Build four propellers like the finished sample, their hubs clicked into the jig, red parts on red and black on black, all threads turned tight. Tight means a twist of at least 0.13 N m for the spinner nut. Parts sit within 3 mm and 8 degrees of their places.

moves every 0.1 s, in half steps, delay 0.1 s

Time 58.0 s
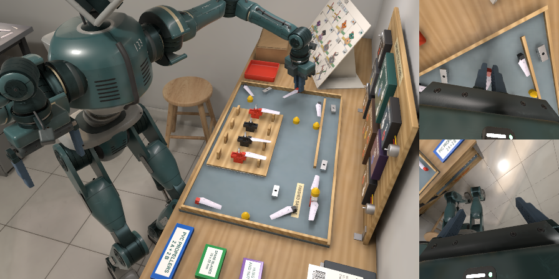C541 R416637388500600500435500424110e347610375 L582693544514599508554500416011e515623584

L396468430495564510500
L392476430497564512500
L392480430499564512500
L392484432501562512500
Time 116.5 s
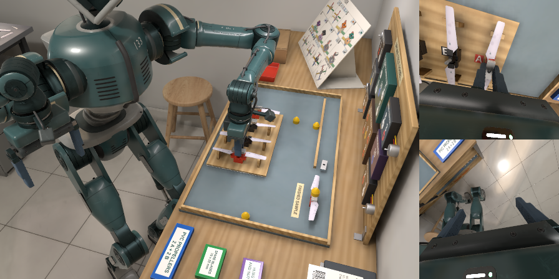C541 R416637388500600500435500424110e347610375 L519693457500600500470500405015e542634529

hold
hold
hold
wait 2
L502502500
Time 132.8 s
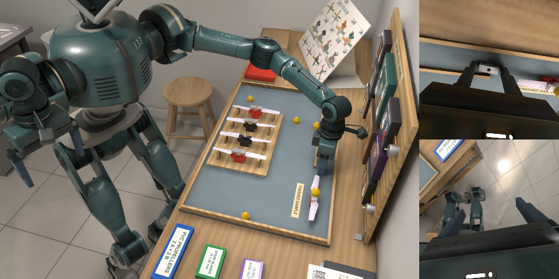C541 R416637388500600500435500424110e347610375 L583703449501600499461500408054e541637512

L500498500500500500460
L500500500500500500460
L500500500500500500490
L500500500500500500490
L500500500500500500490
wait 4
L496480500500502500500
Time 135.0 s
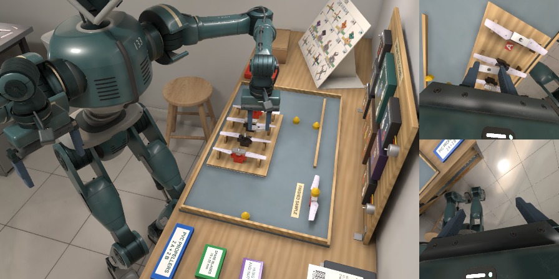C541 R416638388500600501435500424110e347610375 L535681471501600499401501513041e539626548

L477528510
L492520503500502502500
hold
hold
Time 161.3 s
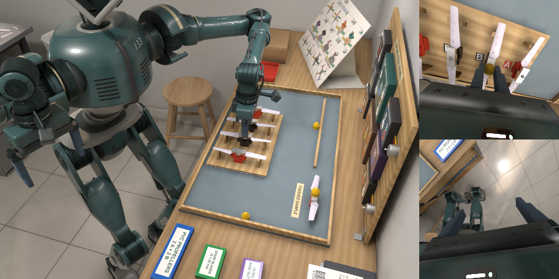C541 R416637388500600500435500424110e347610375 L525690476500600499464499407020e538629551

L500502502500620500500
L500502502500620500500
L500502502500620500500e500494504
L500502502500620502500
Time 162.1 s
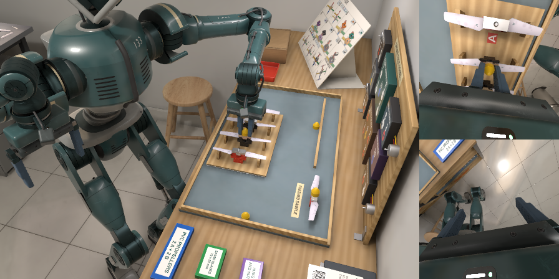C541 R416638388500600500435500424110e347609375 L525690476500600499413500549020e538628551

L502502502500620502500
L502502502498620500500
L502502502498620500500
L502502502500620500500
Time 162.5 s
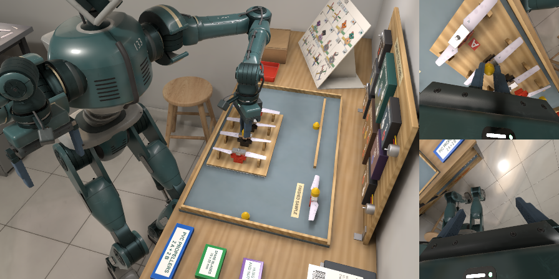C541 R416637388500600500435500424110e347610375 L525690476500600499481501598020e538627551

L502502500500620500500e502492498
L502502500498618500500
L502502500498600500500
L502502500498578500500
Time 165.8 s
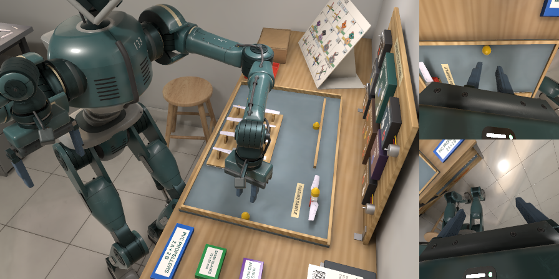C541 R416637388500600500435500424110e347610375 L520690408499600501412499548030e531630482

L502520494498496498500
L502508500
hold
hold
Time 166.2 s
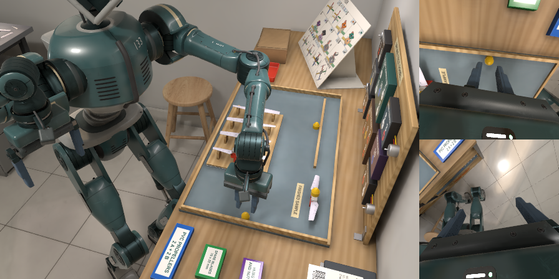C541 R416637388500600500435500424110e347610375 L520694404500600500409500541030e528632479

hold
hold
L500520500
L500538500498502500500
L500548500
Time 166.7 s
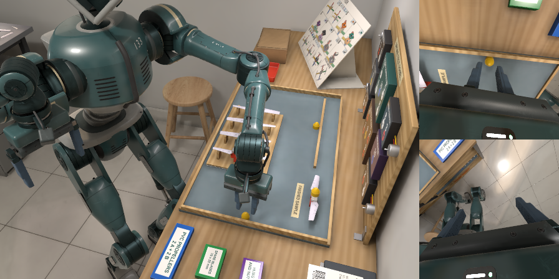C541 R416637388500600500435500424110e347610375 L520697404500600500409500542030e528633479

L502540500
L500526498
hold
hold
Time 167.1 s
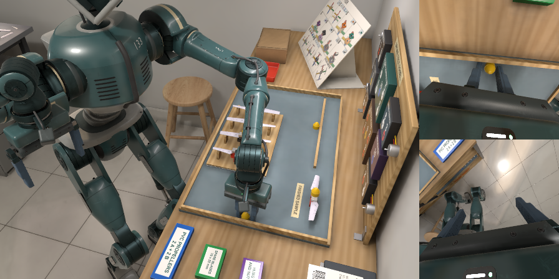C541 R416637388500600500435500424110e347610375 L520704404500600499409501542030e527637479

L500500500500500500470
hold
hold
hold
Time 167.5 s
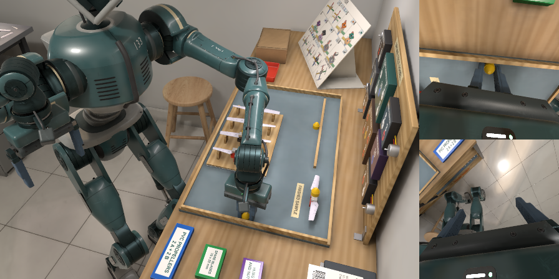C541 R416637388500600500435500424110e347610375 L520704404500600499409501542022e527637479

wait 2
L498480500
L498460504500496500500
L499442518500468500500e520466521
L501438534500436500500e526466530
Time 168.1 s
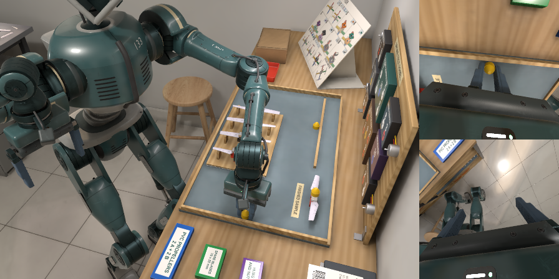C541 R416637388500600500435500424110e347610375 L520700404500600499409501542022e528635479

L500446548502412500500e529470540
L498458556502402500500
L499470560502396500500
L499476562500394500500
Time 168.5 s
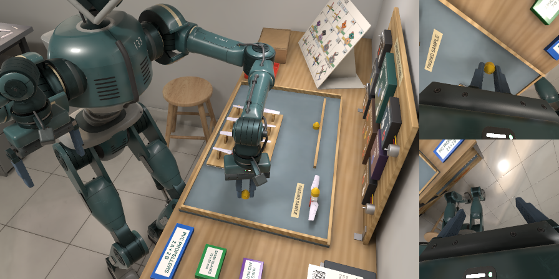C541 R416637388500600500435500424110e347610375 L520689413501600499401501487022e534629488

L499480564500392500500e525492558
L497482566500392500500e523488560
L497484566502394500500
L497486566502394500500
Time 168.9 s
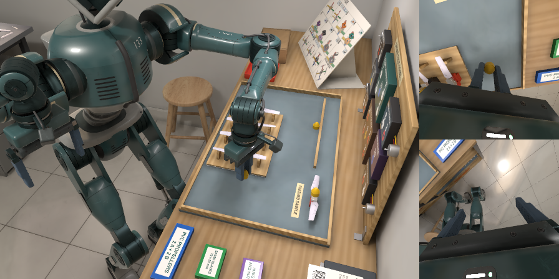C541 R416637388500600500435500424110e347610375 L519684427501600499438500421022e539627500

L497488566500392500500
L497488566500392500500
L497492568500394500500e509494562
L497494566500398500500
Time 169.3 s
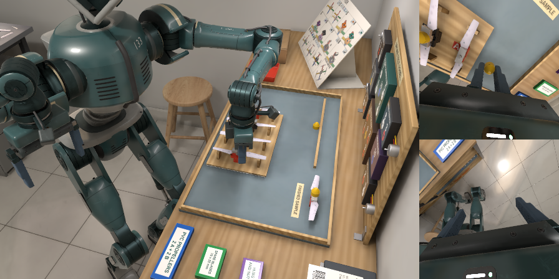C541 R416637388500600501435500424110e347610375 L519682441501600500510500401022e542628513

L497500562500410500500
L498508556502428500500
L499518538502456500500
L500524520500482500500
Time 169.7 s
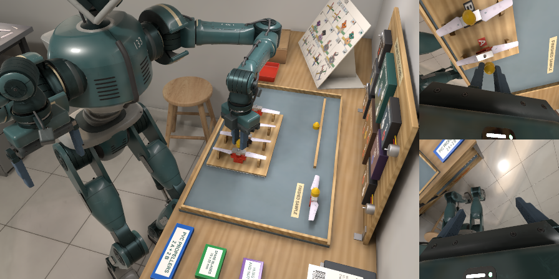C541 R416637388500600500435500424110e347610375 L518682454501600500568499426022e543627525

L498518506
L500508502500500500500
hold
hold
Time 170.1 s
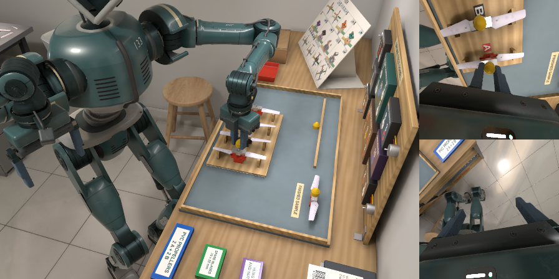C541 R416637388500600500435500424110e347610375 L518685456501600500574499432022e543629528

L500506500
L498512500
L498516500
L500516500
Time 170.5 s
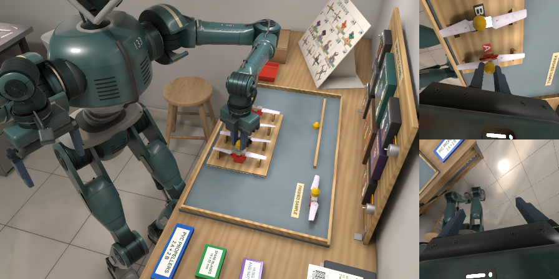C541 R416637388500600500435500424110e347610375 L518686457501600500574500432022e543630528

L502514500
L500512500500508500500
L498508502500544500500
L498504502500586500500e500492498
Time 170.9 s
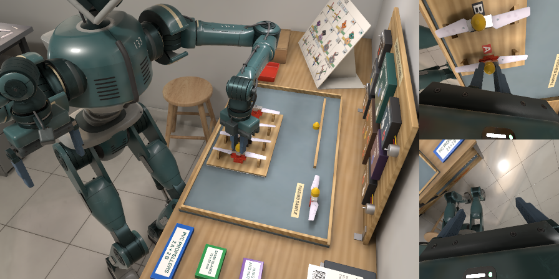C541 R416637388500600500435500424110e347610375 L518689457501600500573500432022e543631528

L498504502502610502500
L500504502502614502500
L500504504502614502500
L500504504502616502500e500494500
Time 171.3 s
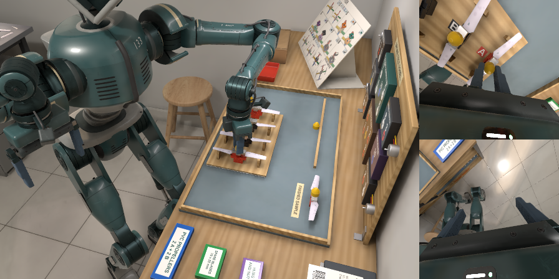C541 R416637389500600500435500424110e347610375 L518689457501600500512500401022e543630528

L500504504502616502500
L500504504502616502500
L502504502502616500500e500494498
L502504502502614500500
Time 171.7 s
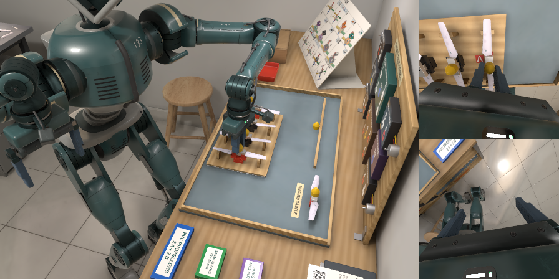C541 R416637388500600500435500424110e347610375 L518689457501600499435500424022e543629529

L502504502502614502500
L502504502502616502500
L502504502502616500500e502490498
L502504500502616500500
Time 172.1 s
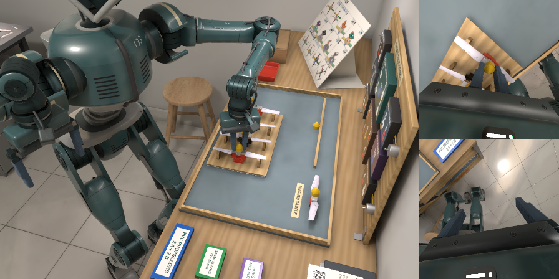C541 R416638388500600500435500424110e347609375 L519689458500600499400500496022e543628529

L502504500502614500500
L502504500502614500500
L502504500502616500500e500496494
L502504500502616502500
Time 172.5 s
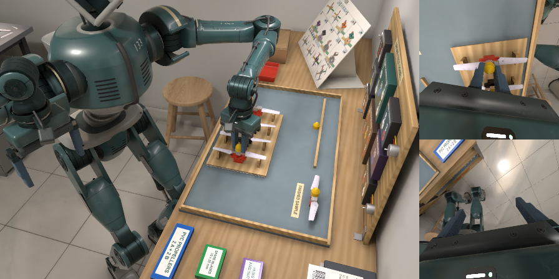C541 R416637388500600500435500424110e348610375 L519689457501600499428501570022e543627529

L502504498502616502500
L500504498502614500500e502492496
L500504498502614500500
L500504498502614500500
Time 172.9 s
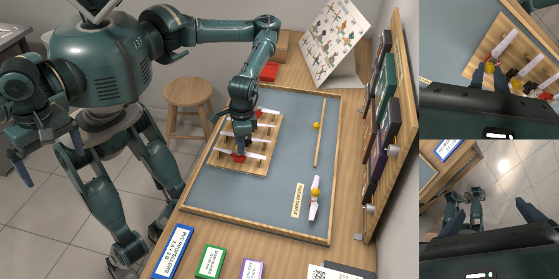C541 R416637389500600500435500424110e347610375 L519689457501600500503500600022e543626528

L500504498502614502500
L498504498502614502500
L498504500502614500500e502492494
L498504500500616500500
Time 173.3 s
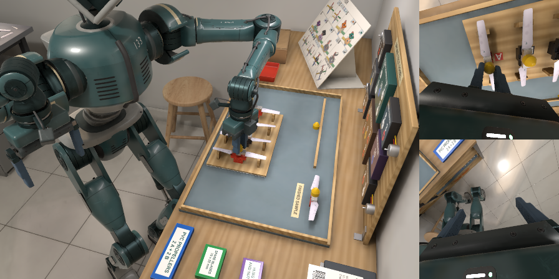C541 R416637389500600500435500424110e347610375 L519689456500600500575500567022e543625527

L498504500502616502500
L498504500502606502500
L498504500500568500500
L500504500500528500500
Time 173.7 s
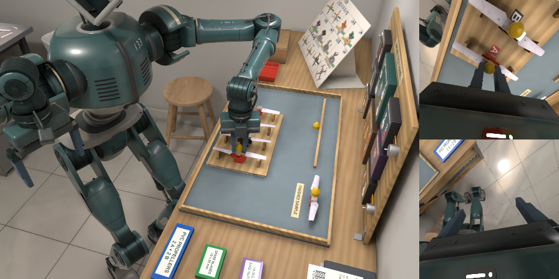C541 R416637388500600500435500424110e347610375 L519689456501600500600499492022e543624527

hold
hold
L500504500500498500510
L500504500500498500508
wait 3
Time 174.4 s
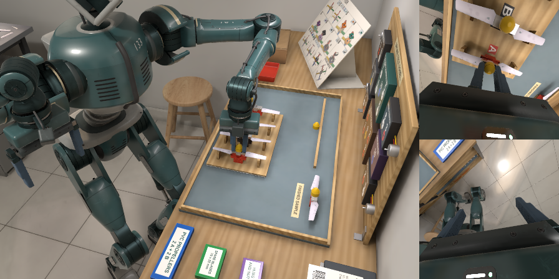C541 R416637388500600500435500424110e347610375 L518689456501600500598499480022e543624527

hold
hold
hold
L500500500500492500500
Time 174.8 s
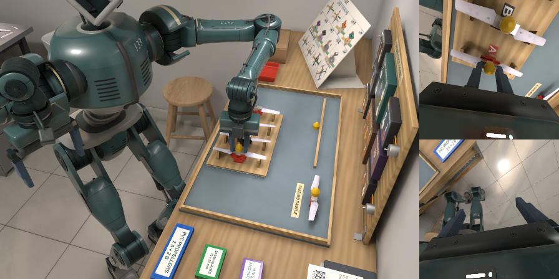C541 R416637388500600500435500424110e347610375 L518690456501600500598499480030e543625527

L500498502500454500500e500492502
L500496504500410498500
L500496504500386498500
L500500504500382500500
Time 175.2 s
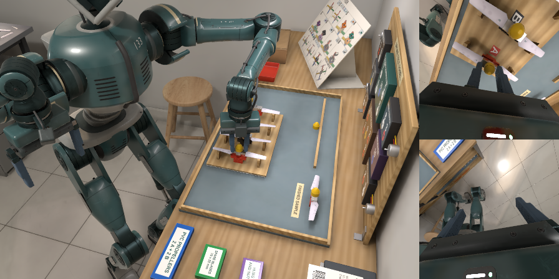C541 R416637388500600500435500424110e347610375 L519689457501600500599499512030e543624527

L502498500500382500500
L500500500500382498500e500500498
L500500500500382498500
L500500500500382498500
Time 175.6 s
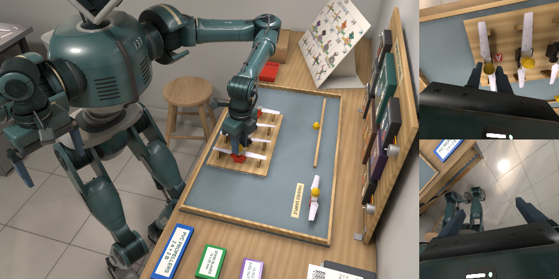C541 R416637388500600500435500424110e347610375 L519689457500600500556499583030e543625528

L500500500500382500500
L500500500500382498500e500502498
L500500500500380498500
L498500500500382498500
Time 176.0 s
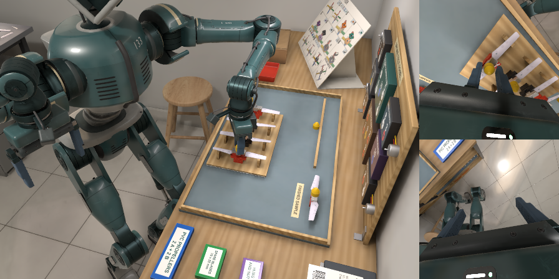C541 R416637388500600500435500424110e347610375 L519689457501600500475500597030e543626528

L500500500498382500500e500500504
L500500500500382500500
L500500500500382500500
L500500498500382498500
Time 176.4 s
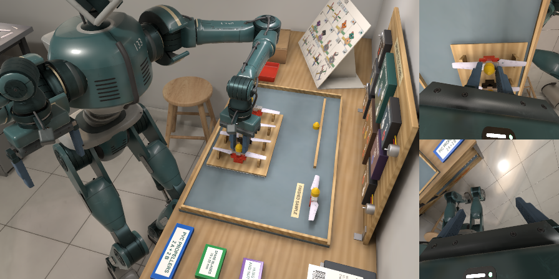C541 R416637388500600500435500424110e347610375 L519689457500600500411500545030e543626528

L500500500500382498500
L500500500500382498500e500504502
L500500502500382498500
L500500500500380498500
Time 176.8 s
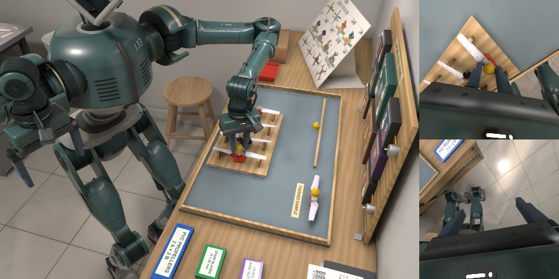C541 R416637388500600500435500424110e347610375 L519689457501600500407501463030e543628528

L500502500498382500500e498502498
L500500500498382498500
L500500500500382498500
L500502500500390500470
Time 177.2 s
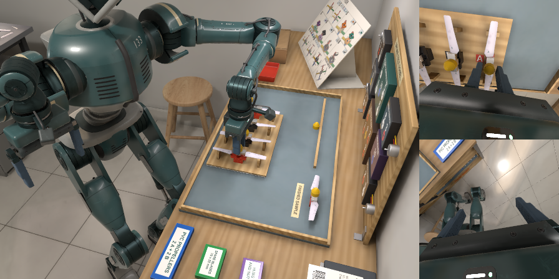C541 R416637388500600500435500424110e347609375 L519689457501600500467500406030e543628528

L502500500500428500500
hold
hold
L500500500500508500500
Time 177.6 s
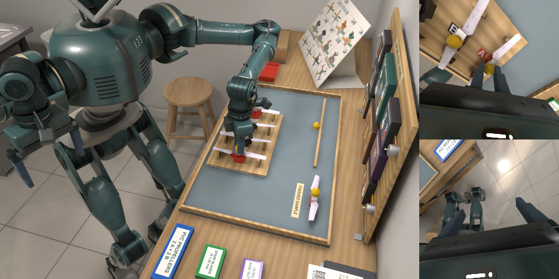C541 R416637388500600500435500424110e347609375 L519689457501600500519500402021e543630528

L500500500500546500500e502490500
L500500500500590500500
L500500500500614500500
L500500500502618502500
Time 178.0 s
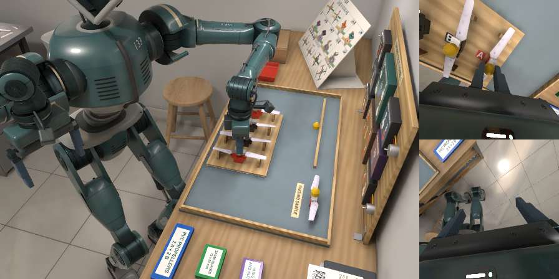C541 R416638388500600501435500424110e347610375 L519689457501600500487500401020e543629528

L500500500502618502500e500494496
L500500502502618502500
L500500502500618502500
L500500502502618502500e502490500
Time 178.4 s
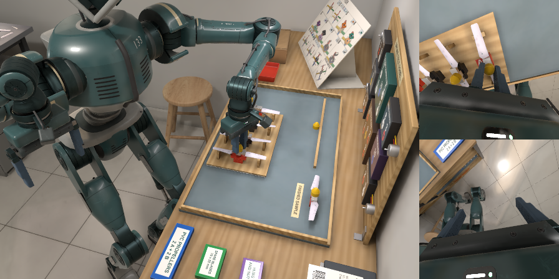C541 R416637388500600500435500424110e347609375 L519689457501600500424501436020e543628528

L500500502502618500500
L500500502502618500500
L500500502502618502500
L500500502502618502500e500494496
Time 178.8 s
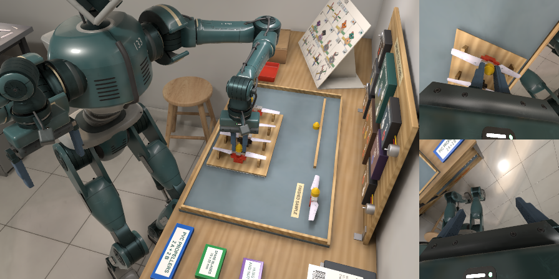C541 R416637388500600501435500424110e347610375 L519690457501600499403501525020e543627528

L500500502502618500500
L500500502502620500500
L500500502502620502500
L500500502502618502500e500494494
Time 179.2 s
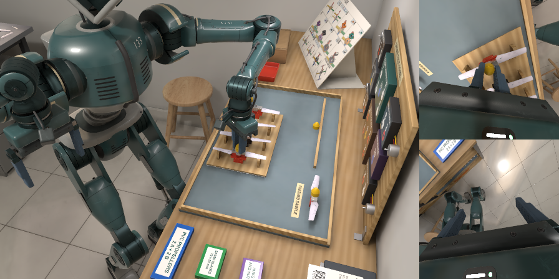C541 R416637388500600500435500424110e347610375 L518690457501600499446501584020e543626528

L500500502502618500500
L500500502502618500500
L500500500502618500500e502492498
L500500500502618500500
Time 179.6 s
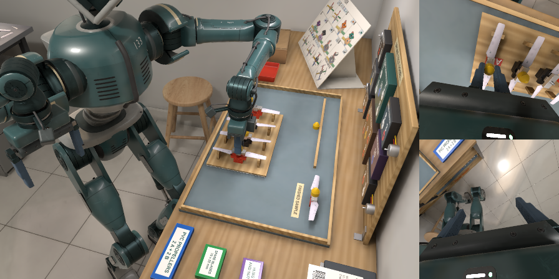C541 R416637388500600500435500424110e347610375 L518690457501600500528500596020e543626528

L500500500502620500500
L500500500502620502500
L500500500502618500500e502490496
L500500500502610500500
